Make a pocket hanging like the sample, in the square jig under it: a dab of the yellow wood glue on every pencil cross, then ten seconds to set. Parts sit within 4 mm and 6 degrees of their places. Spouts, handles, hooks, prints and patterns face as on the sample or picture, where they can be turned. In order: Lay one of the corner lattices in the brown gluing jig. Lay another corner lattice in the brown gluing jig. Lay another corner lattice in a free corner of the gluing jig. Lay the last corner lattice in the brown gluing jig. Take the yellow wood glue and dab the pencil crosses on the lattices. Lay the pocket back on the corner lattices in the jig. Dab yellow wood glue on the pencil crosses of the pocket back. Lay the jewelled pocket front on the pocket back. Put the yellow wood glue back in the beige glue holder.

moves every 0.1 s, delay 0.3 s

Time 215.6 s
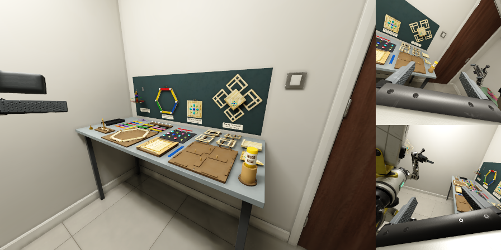C517 R578512271407507536531460586110e624572216 L451503296581508558558469424110e385567268 E507517

hold
E497510
E491536
E483568
E477593
E475598
E479582
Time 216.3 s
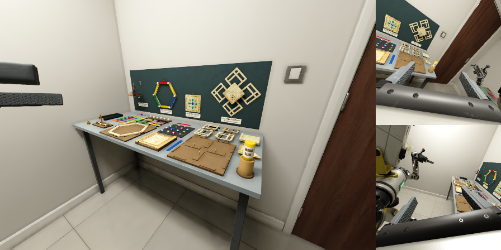C521 R577510272406507534529460587110e624570219 L450501295580508560559469426110e384566266 E506521

E487551
hold
hold
hold
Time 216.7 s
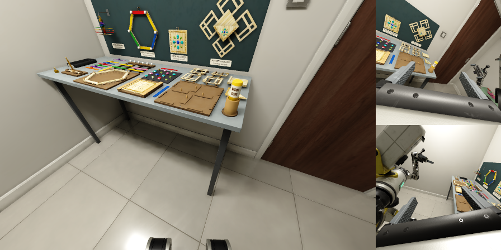C543 R572501283403507525520460589110e624560234 L443492293574508567566469432110e381556257 E501543

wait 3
R500499500 L500499500
R500496500e500496500 L500496500e500496500
R500490500e500490500 L500490500e500490500
R500484500e500484500 L500484500e500484500
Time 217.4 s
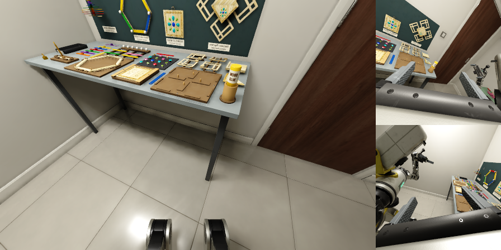C546 R572500284403507524519460590110e624559236 L443491293573508568567469433110e380555256 E500546

R500478500e501479500 L500478500e499478499
R500474500e502474501 L500473500e497473498
R500474500e502475501 L500474500e498473499
R500479500e500479500 L500479500e500479500
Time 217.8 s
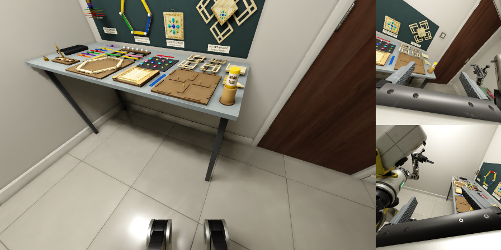C546 R572499284403507524519460590110e624558236 L443490293573508568567469433110e380554256 E500546

R500479500e500479500 L500480500e500480500
R500480500e500480500 L500480500e501481500
R500480500e500480500 L500480500e501480500
R500480500e500480500 L500480500e500480500
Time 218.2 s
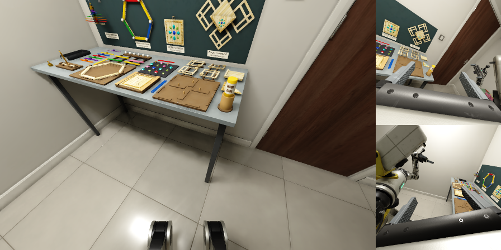C546 R572498284403507524519460590110e625557236 L443489292573508568567469433110e379553256 E500546

R500480500e500480500 L500480500e500481500
R500480500e500480500 L500480500e501481501
R500480500e500480500 L500479500e500479500
R500480500e500480500 L500480500e500480500
